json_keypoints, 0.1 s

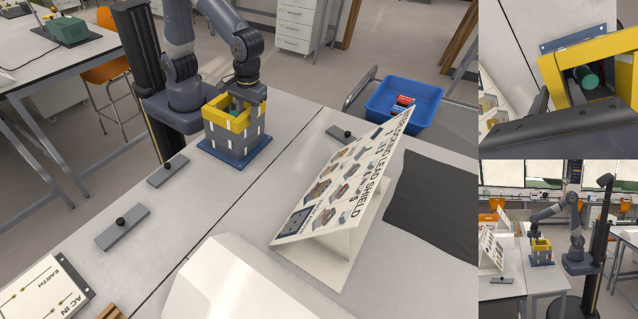R 427 -68 153, 0 -1 -100, -100 0 0, 40. Base. Camera 820 -595 644, -44 54 -72, 79 61 -3
{"arm": {"points": [427.1, -66.8, 273.4, 456.8, -67.6, 153.3, 396.9, -67.6, 153.5]}, "base": [0.0, 0.0, 0.000]}

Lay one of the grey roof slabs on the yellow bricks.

{"arm": {"points": [426.6, -67.2, 282.0, 456.1, -68.0, 161.9, 396.2, -68.0, 162.2]}, "base": [0.1, 0.0, 0.000]}
